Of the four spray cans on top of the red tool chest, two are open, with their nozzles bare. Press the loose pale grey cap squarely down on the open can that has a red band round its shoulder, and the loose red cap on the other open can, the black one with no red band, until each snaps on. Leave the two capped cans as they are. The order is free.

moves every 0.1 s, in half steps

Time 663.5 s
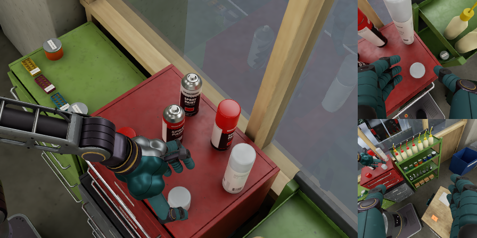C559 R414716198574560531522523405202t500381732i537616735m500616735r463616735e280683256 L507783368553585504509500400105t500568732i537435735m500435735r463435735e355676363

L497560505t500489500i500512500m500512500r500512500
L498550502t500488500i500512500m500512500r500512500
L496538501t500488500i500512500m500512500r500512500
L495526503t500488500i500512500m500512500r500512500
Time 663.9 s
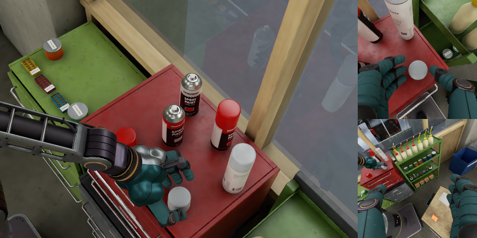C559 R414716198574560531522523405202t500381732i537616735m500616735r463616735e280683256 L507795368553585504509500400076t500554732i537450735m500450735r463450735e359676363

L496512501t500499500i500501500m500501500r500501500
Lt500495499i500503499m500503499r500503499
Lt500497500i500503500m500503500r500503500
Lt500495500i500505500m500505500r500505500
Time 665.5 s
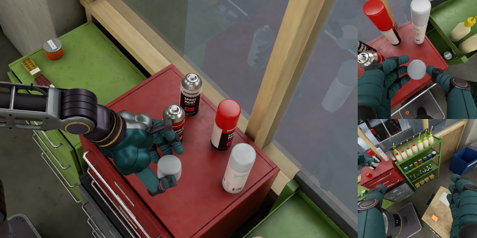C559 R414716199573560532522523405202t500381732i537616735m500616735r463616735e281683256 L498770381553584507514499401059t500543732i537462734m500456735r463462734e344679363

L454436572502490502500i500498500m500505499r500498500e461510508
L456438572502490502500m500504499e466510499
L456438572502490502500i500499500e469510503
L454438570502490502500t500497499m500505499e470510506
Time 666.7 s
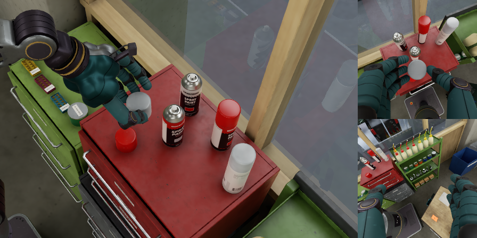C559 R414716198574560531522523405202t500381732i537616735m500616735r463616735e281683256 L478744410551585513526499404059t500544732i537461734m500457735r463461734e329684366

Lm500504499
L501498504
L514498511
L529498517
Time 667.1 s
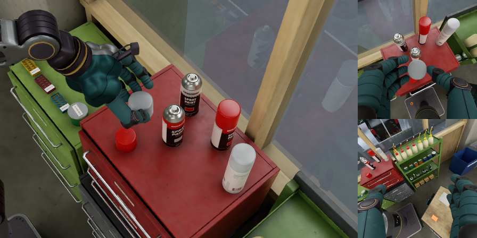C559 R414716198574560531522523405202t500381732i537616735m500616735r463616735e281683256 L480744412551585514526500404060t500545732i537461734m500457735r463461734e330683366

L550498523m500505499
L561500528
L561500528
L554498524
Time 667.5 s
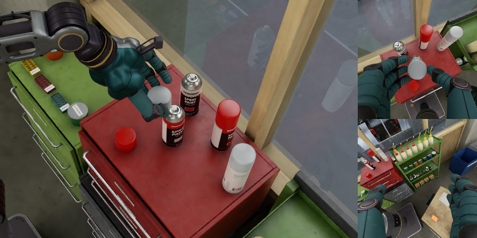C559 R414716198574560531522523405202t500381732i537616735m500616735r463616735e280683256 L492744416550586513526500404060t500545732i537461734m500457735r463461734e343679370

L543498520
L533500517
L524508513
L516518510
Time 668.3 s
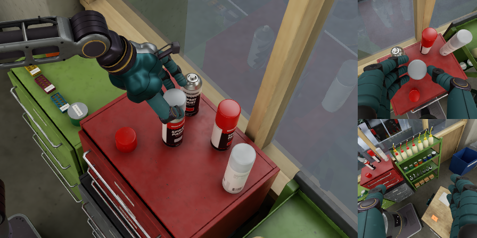C559 R414716199574560531522523405202t500381732i537616735m500616735r463616735e280683256 L502753420551585514526500404060t500545732i537461734m500457735r463461734e352677374

L496534501m500504499
L496526501
L496522501
L498518502m500506499
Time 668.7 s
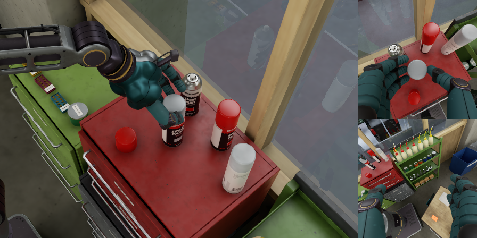C559 R414716199573560531522523405202t500381732i537616735m500616735r463616735e280683256 L502760420551585514526500404061t500545732i537461734m500456735r463461734e352678374

L498512502t500496499m500505499
Li500501500m500506499r500501500
L497500503t500495499
hold
Lt500493499i500501500m500507499r500501500
Lt500485496i500505499m500511498r500505499
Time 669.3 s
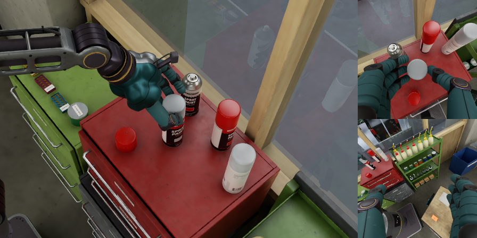C559 R414716198574560531522523405202t500381732i537616735m500616735r463616735e280683256 L502761420551585514526500404060t500545732i537461734m500457735r463462734e352678374

Lt500477494i500510498m500516497r500509498
Lt500476493i500510498m500518496r500510498
Lt500476493i500508498m500522495r500508498
Li500508498m500523495
hold
Lm500523494
L498502502
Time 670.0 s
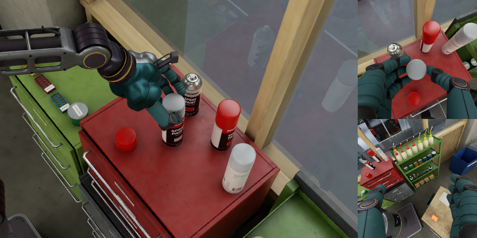C559 R414716198574560531522523405202t500381732i537616735m500616735r463616735e280683256 L502761420551585514526500404058t500541731i537467733m500455735r463468733e352678374

L500508502502500502500
L500516502503500503500
L500524502503500505500
L497530503
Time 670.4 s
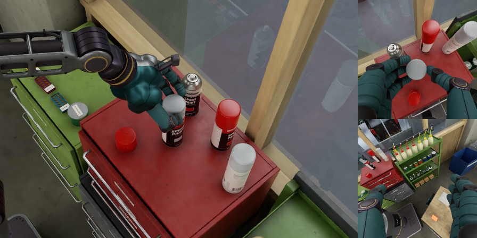C559 R414716198574560531522523405202t500381732i537616735m500616735r463616735e280683256 L502762420550585516526502404058t500541731i537467733m500455735r463468733e353677373

L496534507t500475492m500519496
L496538509
L498540508
hold
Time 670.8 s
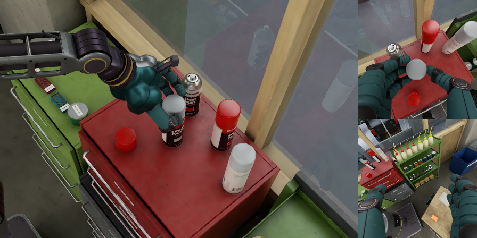C559 R413716198574560531522523405202t500381732i537616735m500616735r463616735e280683256 L502762419551584516526502404058t500541731i537467733m500455735r463468732e353677373

L498538508
L498538510499500506500
hold
L496536507
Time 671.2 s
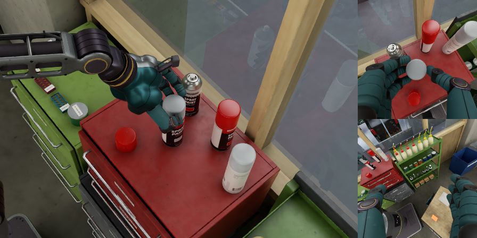C559 R414716198574560531522523405202t500381732i537616735m500616735r463616735e280683256 L502762419551585516526503404058t500541731i537467733m500455735r463468732e353677373

L496526507
L498514510
L498504508
L499496506
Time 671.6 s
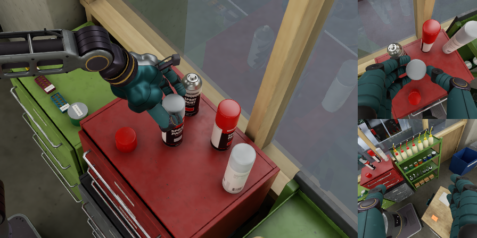C559 R414716198574560531522523405202t500381732i537616735m500616735r463616735e280683256 L502762420549586516526502404058t500541731i537467733m500454735r463468733e353677373

L499490506
L497488503
L498486502
hold
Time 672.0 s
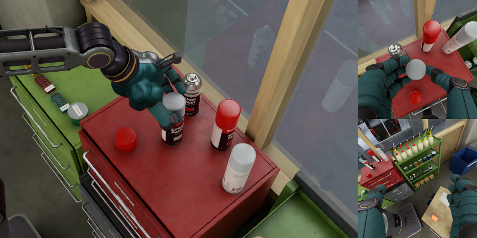C559 R414716199573560531522523405202t500381732i537616735m500616735r463616735e280683256 L502761421549586516526503404058t500540731i537466734m500454736r463468733e354677373

hold
hold
L496500501t500483495i500507498m500516497r500505499
L496506501t500494498i500502499m500506499r500502499
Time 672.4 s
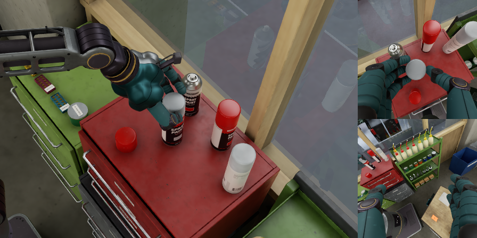C559 R414716199574560531522523405202t500381732i537616735m500616735r463616735e280683256 L502761420549586516526503404059t500540731i537466734m500453736r463468733e354677373

L498506502t500501500i500499500m500499500r500499500
L498502502t500501500i500499500m500499500r500498500
L496502501t500501500i500498500m500498500r500497500
Lt500502500i500497500m500498500r500497500
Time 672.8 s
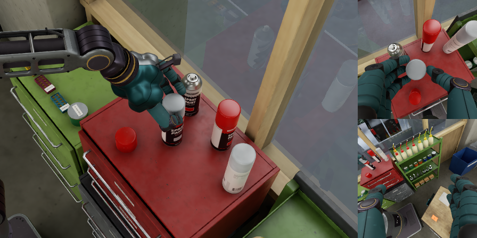C559 R414716198574560531522523405202t500381732i537616735m500616735r463616735e280683256 L502762420549586516526503404063t500543731i537464734m500452736r463466733e354677373

Lt500506500i500492500m500495499r500492500
Lt500513500i500485500m500491499r500485501
Lt500520500i500482500m500488499r500480501
Lt500521500i500481500m500485499r500479501
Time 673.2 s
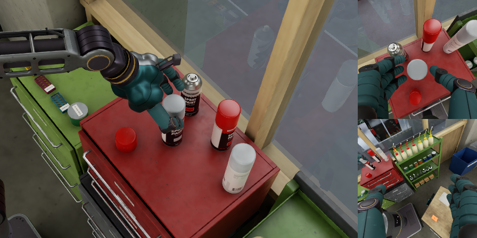C559 R414716199574560531522523405202t500381732i537616735m500616735r463616735e280683256 L502762420549586516526503404090t500558731i537447734m500441735r463448734e354677373

Lt500514501i500486501r500484501
L498498500t500506501m500495500
Lm500501500
hold
L496496501i500499500
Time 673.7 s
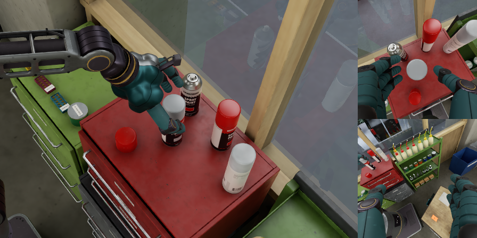C559 R414716199574560531522523405202t500381732i537616735m500616735r463616735e280683256 L502762420549586516526503404106t500568732i537436735m500434734r463436735e354677373

hold
L498490502t500505500i500493500m500495500r500494500
L498478502t500507500i500491500m500493500r500492500
L494460501t500507500i500493500
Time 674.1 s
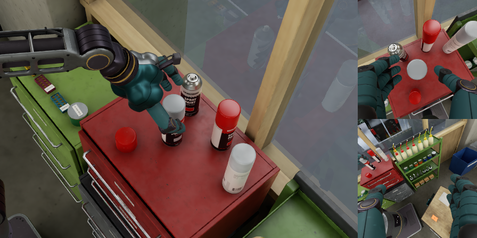C559 R414716199574560531522523405202t500381732i537616735m500616735r463616735e280683256 L501760420549586516526503404112t500571732i537430735m500431735r463431735e353677373

L488442499500502500500
L466450497498506500500
L434484492498510500500
L414522489498514498500
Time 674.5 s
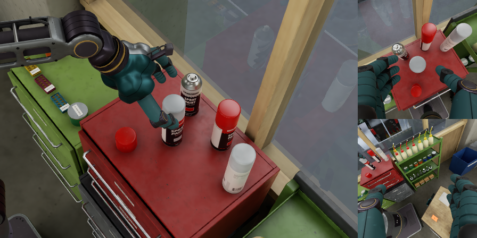C559 R415716199573560531522523405202t500381732i537616735m500616735r463616735e281683256 L495753419549586514523502403119t500575732i537428735m500428734r463428735e346679372

L412550489498514498500
L418566490497514497500
L422572491496514499500e422534520
L430564493498510502500e435530515
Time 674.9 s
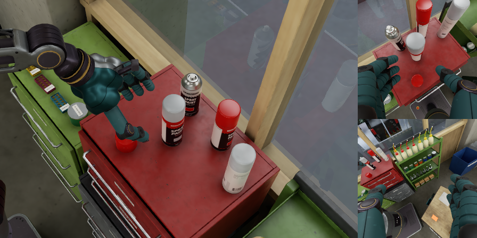C559 R414716198573560531522523405202t500381732i537616735m500616735r463616735e281683255 L479764416554584508513501401119t500575732i537428735m500428734r463428735e325686374

L440552493499504504500
L452540494
L466530497499500504500
L478518499
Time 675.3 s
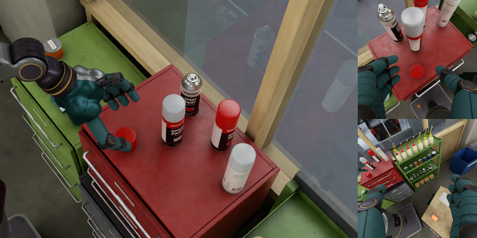C559 R414716198573560531522523405202t500381732i537616735m500616735r463616735e281683255 L467776414554584506509500400119t500575732i537428735m500428734r463428735e316691374

hold
hold
hold
hold
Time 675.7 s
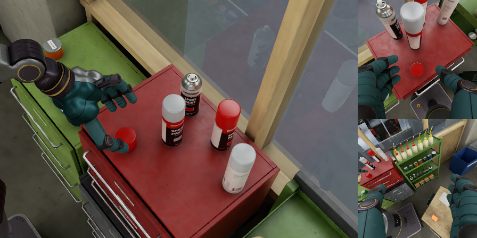C559 R414716198574560531522523405202t500381732i537616735m500616735r463616735e281683256 L466777414553584505509500400119t500575732i537428735m500428734r463428735e315691373

hold
L499512504t500498500i500502500m500503500r500502500
L499530506t500492500i500508500m500509500r500508500
L501552506t500488500i500512500m500512500r500512500
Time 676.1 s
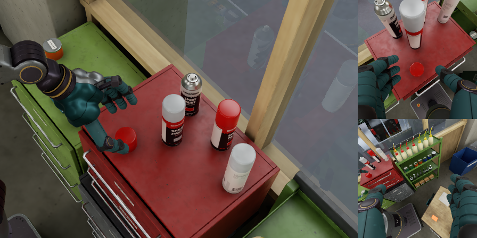C559 R414716198574560531522523405202t500381732i537616735m500616735r463616735e281683256 L466780414553585505509500400113t500573732i537430735m500431734r463431735e316690374

L503562507500500500500t500489500i500512500m500512500r500512500
L503560505t500489500i500512500m500512500r500512500
L501550504t500489500i500512500m500512500r500512500
L500536502t500488500i500512500m500512500r500512500
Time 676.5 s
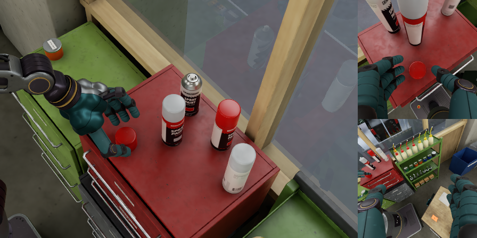C559 R414716198574560531522523405202t500381732i537616735m500616735r463616735e281683256 L467792415553585504509500400088t500561732i537444735m500445734r463444735e320689376

L498524500t500488500i500512500m500512500r500512500
L498510502t500488500i500506500m500505500r500506500
L498502502t500494500i500506500m500505500r500506500
Lt500499500i500501500m500501500r500501500
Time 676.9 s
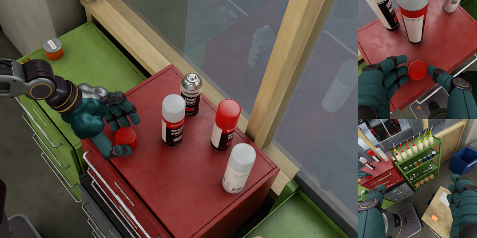C559 R414716198574560531522523405202t500381732i537616735m500616735r463616735e281683256 L467796415553585505509500400063t500547732i537456735m500456735r463456735e321688377

Lt500496498i500503499m500503499r500503499
Lt500491498i500504499m500506499r500504499
Lt500488497i500505499m500507499r500505499
L498496502i500504499m500508498r500504499
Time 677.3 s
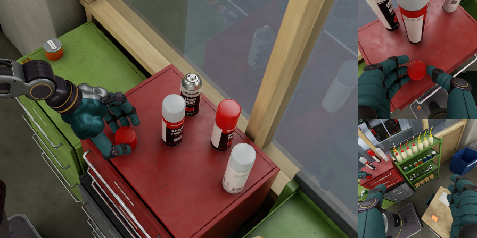C559 R414716198574560531522523405202t500381732i537616735m500616735r463616735e281683256 L467796415553585505509500400059t500543731i537462734m500456735r463462734e321688376

L498486502i500504499m500511498r500504499
L498472502t500494499m500509499
L491452502t500496500i500501501m500508499r500500501e480510496
L484434500t500498500i500499501m500507499e471516492
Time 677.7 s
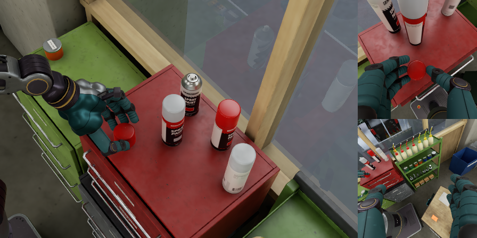C559 R414716198573560531522523405202t500381732i537616735m500616735r463616735e281683256 L466789415553585505509500400058t500542731i537464734m500456735r463464734e318689375

L475418501t500499500i500498501m500506499r500498501e464518488
L471408502t500499500i500498500r500498500
L479402510t500501500i500498500m500505499
L495404521498500502500i500498500r500498500
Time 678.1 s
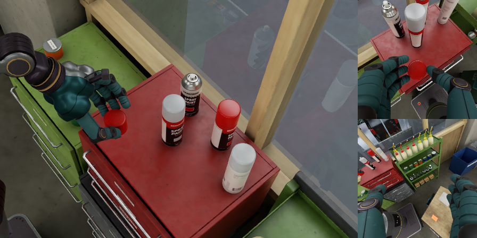C559 R414716198574560531522523405202t500381732i537616735m500616735r463616735e281683256 L461770415553584506510501400060t500545732i537462734m500457735r463462734e311693371

L524414538498494502500m500504499
L548428551498486502500
L565444557500476502500t500497500m500505499
L573452559500470500500t500496499i500501500r500501500
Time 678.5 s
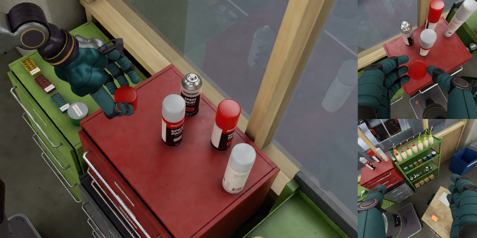C559 R414716199574560531522523405202t500381732i537616735m500616735r463616735e281683256 L471755426550586511523499403060t500545732i537461734m500457735r463461734e323686371

L575456561502466498500t500495499
L571458560503466497500t500496499
L563462557503470497500
L556464551503474497500t500497500
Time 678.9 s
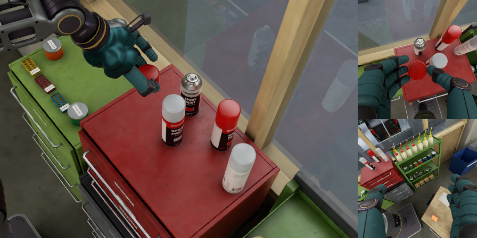C559 R414716198574560531522523405202t500381732i537616735m500616735r463616735e280683256 L484748437546586521543500409059t500545732i537462734m500457735r463462734e345678367

L542472540503482497500i500499500m500504499
L527482526503490497500t500498500
L512490513r500499500
Lt500499499
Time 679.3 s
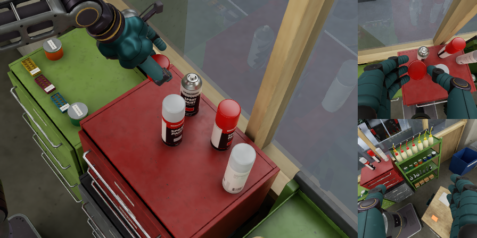C559 R414716199574560531522523405202t500381732i537616735m500616735r463616735e280683256 L491744443544586526550500414060t500545732i537461734m500457735r463462734e355676367

L496496501503500497500m500503499
hold
L502498502t500496499m500504499r500501500
L515498505t500493499i500502500m500506499r500502500
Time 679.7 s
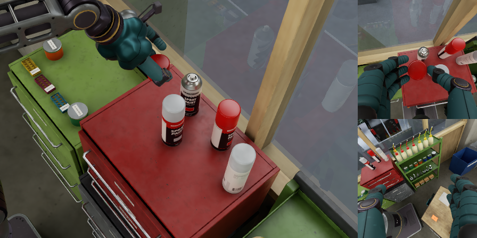C559 R414716198574560531522523405202t500381732i537616735m500616735r463616735e280683256 L491744443545585527550500414060t500546732i537461734m500457735r463461734e354676367

L531498509t500492499
L550498513t500493499
L566498516t500496499m500506499
L566498516t500498500i500499500m500506499r500499500
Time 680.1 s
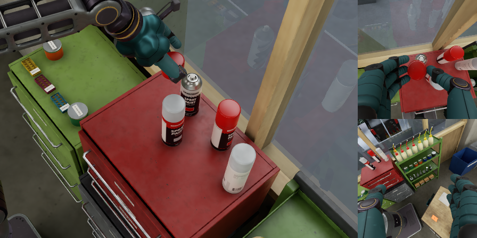C559 R414716199574560531522523405202t500381732i537616735m500616735r463616735e280683256 L503744446544586526551500414059t500544732i537463734m500457735r463463734e364676371

L560498515t500499500m500505499
L546498512t500499500i500498500
L535500510t500499500m500504499r500499500
L525508508r500499500
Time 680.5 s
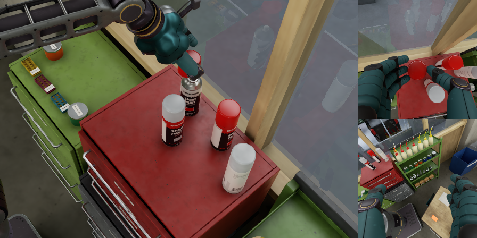C559 R414716199574560531522523405202t500381732i537616735m500616735r463616735e280683256 L513745448544586526551501414060t500545732i537461734m500457735r463462734e375676375

L519516506
L510524502t500499499r500499500
L502530500
L498536502
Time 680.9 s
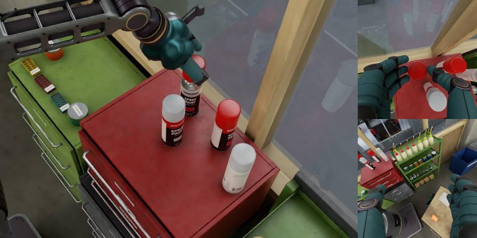C559 R414716199573560531522523405202t500381732i537616735m500616735r463616735e280683256 L516752449545585527550500414060t500546732i537461734m500457735r463461734e377676376

L496538501t500497499m500505499r500501500
L494534501t500494499i500502500m500506499r500502500
L494526501t500492499r500503500
L496520501m500507499
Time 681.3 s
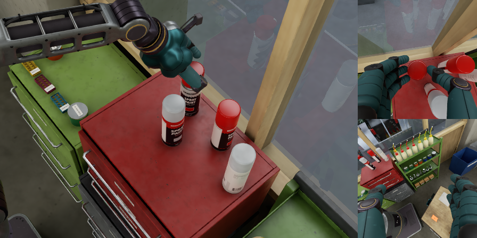C559 R414716199573560531522523405202t500381732i537616735m500616735r463616735e280683256 L516759449545585527550500414060t500544732i537462734m500456735r463463734e377676376

L496518501t500494499m500506499r500501500
L496512501t500497500r500499500
Lt500498500i500499500m500506499r500498500
Lt500498500m500505499
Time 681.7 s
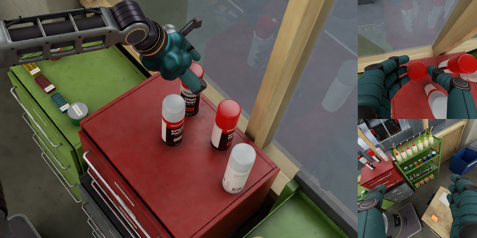C559 R414716199573560531522523405202t500381732i537616735m500616735r463616735e280683256 L516761449546585527550500414061t500545732i537462734m500456735r463462734e377676376

Lt500498499i500498500
Lr500499500
Lt500497499m500506499
Lt500489497i500504499m500509498r500504499
Lt500480495i500509498m500514497r500509498
Lt500475493i500511497m500517496r500511497
